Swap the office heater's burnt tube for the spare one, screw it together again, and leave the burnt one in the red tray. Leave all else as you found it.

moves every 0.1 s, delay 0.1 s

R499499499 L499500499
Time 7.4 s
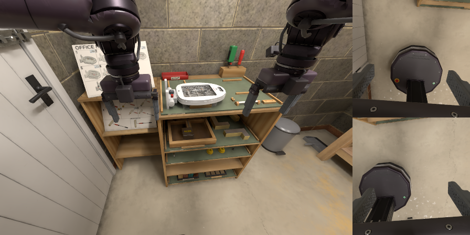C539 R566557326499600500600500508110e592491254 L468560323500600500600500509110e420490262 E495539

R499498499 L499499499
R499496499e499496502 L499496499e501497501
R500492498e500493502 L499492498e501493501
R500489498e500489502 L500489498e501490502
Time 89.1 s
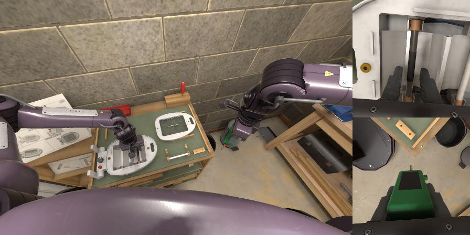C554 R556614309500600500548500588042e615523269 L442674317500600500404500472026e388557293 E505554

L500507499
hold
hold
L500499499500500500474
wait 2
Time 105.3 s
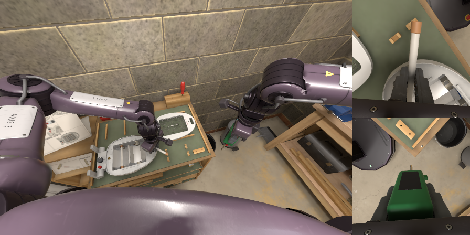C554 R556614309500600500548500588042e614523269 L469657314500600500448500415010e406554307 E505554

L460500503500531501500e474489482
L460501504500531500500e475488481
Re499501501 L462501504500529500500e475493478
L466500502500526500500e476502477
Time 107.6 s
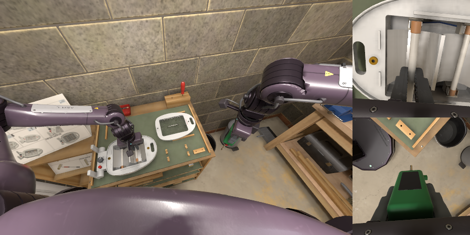C554 R556614309500600500548500588042e615523269 L442667317500600500404500472010e386553291 E505554

L500520498
L500515498e504510503
L500510499e502511500
L500508499
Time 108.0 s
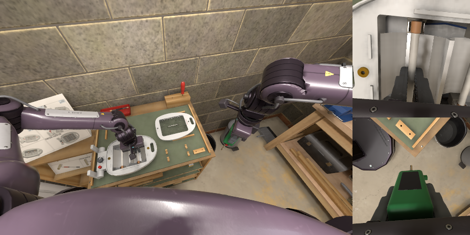C554 R556614309500600500548500588042e615523269 L442675316500600500404500472010e389558293 E505554

L500508499
hold
hold
L500503498
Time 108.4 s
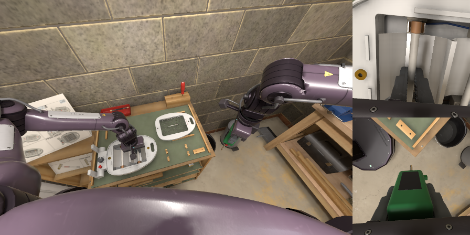C554 R556615309500600501548500588042e614523270 L442677317500600500404500472010e389560293 E505554

L500501498
L500500498
hold
hold
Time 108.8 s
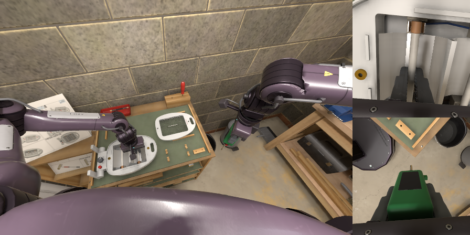C554 R556615309500600500548500588042e614523269 L442677317500600500404500472010e389560292 E505554

L500500498500500500516
hold
hold
hold
hold
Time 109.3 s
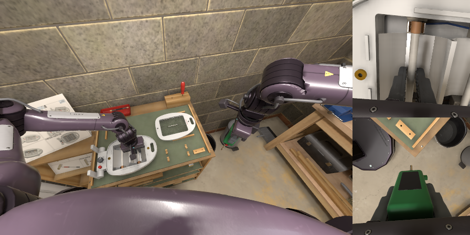C554 R556615309500600500548500588042e614523269 L442677317500600500404500472021e389560292 E505554

hold
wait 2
L500491499
L500480499
L501469501
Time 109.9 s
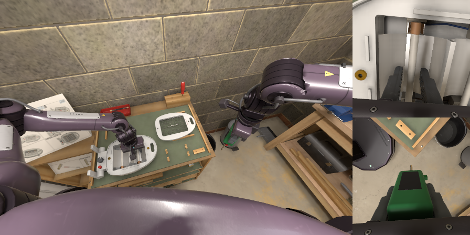C554 R556615309500600500548500588042e615523269 L442676316500600500404500472026e388560292 E505554

L504463502500499500500
L511467508500492500500
L519477515500485500500
L527488521499479501500e523498525
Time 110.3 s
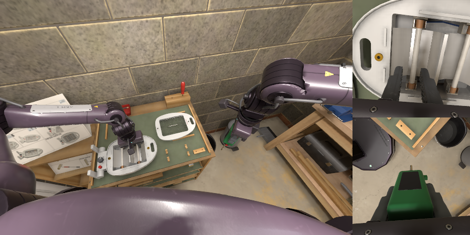C554 R557614309500600500548500588042e615523269 L444661319500600500406501467026e386554291 E505554

L531496525499476501500e531503529
L533499527500475500500e533504527
L533500526501475500500e532507523
L533500526501475500500e534509521
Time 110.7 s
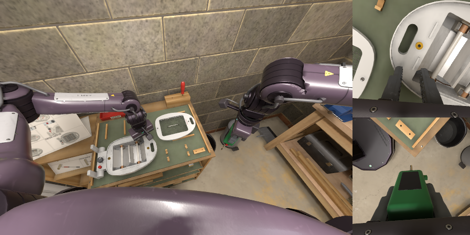C554 R556614309500600500548500588042e614523269 L457658329500600500423500437026e398555301 E505554

L532500526500475500500e537509520
L532500526500474500500
L533500527501474500500
L533500526501475500500
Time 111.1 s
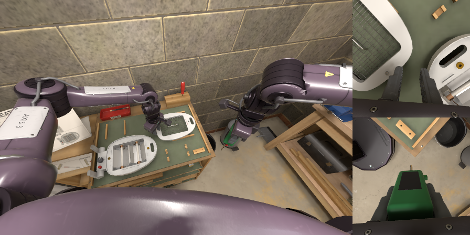C554 R556615309500600500548500588042e614523269 L472659342500600500453500412026e413559310 E505554

L532500526501475500500
L532499526501475500500
L532499526500476500500
L530500525500477500500
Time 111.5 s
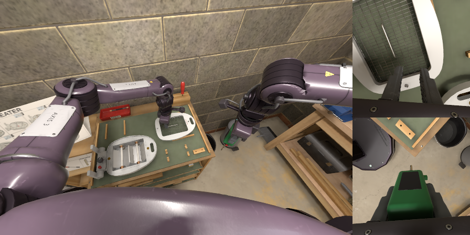C554 R556615309500600500548500588042e614523268 L486659354499600500490500400026e431563314 E505554

L527500522501479500500
L520499516501484500500
L511499510501490500500
L503499503501495500500
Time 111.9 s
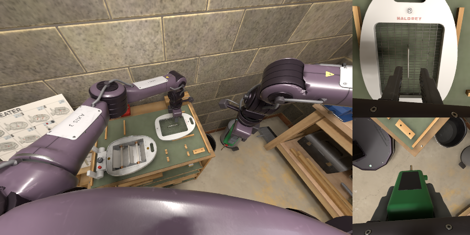C554 R556615309500600500548500588042e614523268 L498659364499600499521500402026e450565314 E505554

L499499499
hold
hold
hold
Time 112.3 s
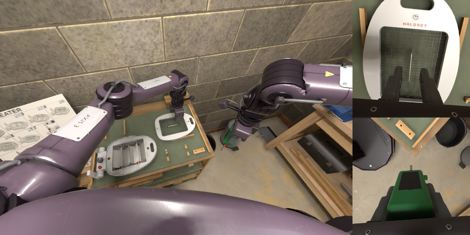C554 R556614309500600500548500588042e614523268 L500659365499600500526500403026e453565314 E505554

hold
L498499498
hold
hold
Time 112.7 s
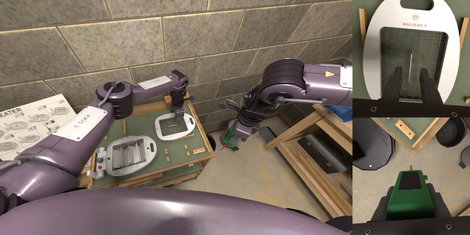C554 R556615309500600500548500588042e614523268 L500660365499600500525500403026e453565314 E505554

hold
L498507497
L498516497
L498524497
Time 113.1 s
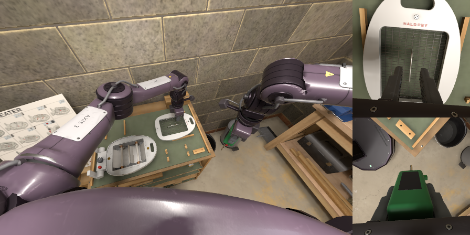C554 R556615309500600500548500588042e614523268 L500661365499600500525500403026e454566313 E505554

L498528498
L498529498
L498527498
L497522497e528514485
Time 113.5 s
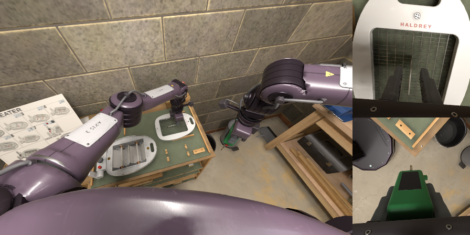C554 R556615309500600500548500588042e614523268 L499673365499600500525500403026e461573310 E505554

L498514497e523511486
L498505498e516507489
Le507503494
Le502501498
